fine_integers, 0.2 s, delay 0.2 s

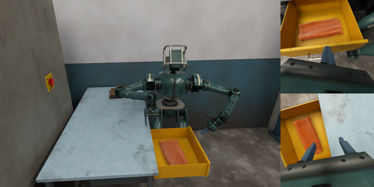R 465 -197 932, 28 1 -96, 11 -99 2, 75. L 404 206 818, 5 -72 -69, -96 15 -22, 0. Base. Camera 1581 -216 1686, -91 -5 -41, -5 100 -1
46489,-19677,93248,31022,1754,4507,7541,40351,20617,81843,15704,-20047,8957,0,0,0,0

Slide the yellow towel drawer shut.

44192,-25568,93963,31252,1749,4126,7541,41366,21907,79175,16739,-17227,9322,5,-13,-8,-4
